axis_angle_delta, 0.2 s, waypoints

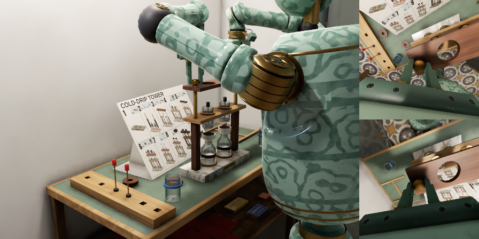R 453 -247 353, 0 0 -100, 11 99 0, 27. L 456 3 353, 0 -2 -100, -59 -81 1, 27. Base. Camera -297 960 564, 63 -73 -27, -76 -65 -2

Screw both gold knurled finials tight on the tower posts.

right position: -0.1 0.0 0.0; rotation: 0.00 0.00 -1.00 28.5; gripper: 1.7
left position: 0.0 0.0 -0.2; rotation: 0.01 -0.02 -1.00 28.5; gripper: 0.0
base: 0.0 0.0 0.0
